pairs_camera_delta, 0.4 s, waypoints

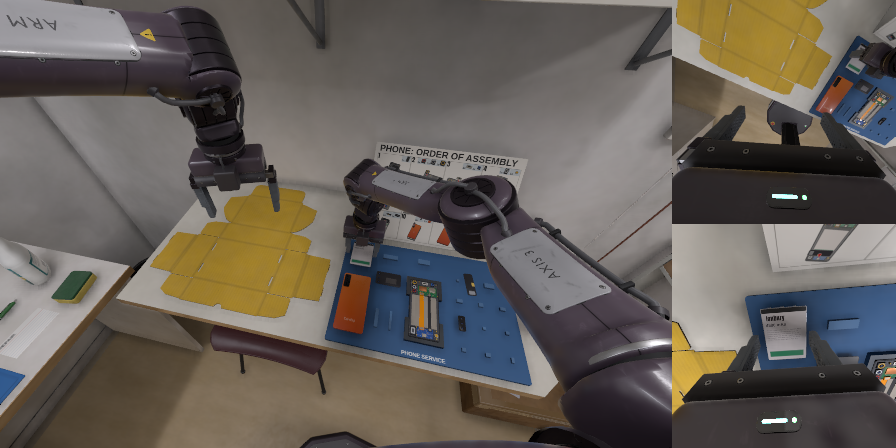R 78 79 832, 0 67 74, 98 16 -14, 71. L -176 -32 527, 0 68 74, 99 -10 9, 110. Base. Camera 706, 0 -67 -74

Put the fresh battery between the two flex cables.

R: position x=+2 y=+1 z=-1 | L: position x=+0 y=+0 z=+0 | base forward=+0 left=+0 turn_left=+0.0
